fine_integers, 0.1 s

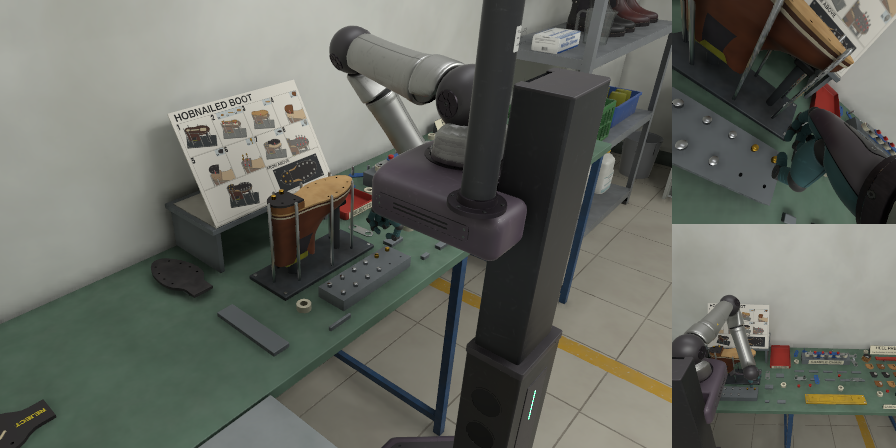R 367 -167 78, 3 0 -100, 100 0 3, 9, tips 18 30 106, 18 64 107, 6 43 74, -10 40 66, -21 39 60. Base. Camera -424 847 846, 60 -63 -49, -73 -69 0
36652,-16734,7800,22024,22115,404,897,1751,2978,10601,1758,6441,10742,584,4310,7382,-966,3981,6628,-2105,3897,5954,0,0,0

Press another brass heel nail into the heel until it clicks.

36476,-18285,5353,22014,22075,367,880,1762,2983,10600,1716,6426,10724,577,4329,7342,-971,3972,6629,-2106,3866,5955,0,0,0
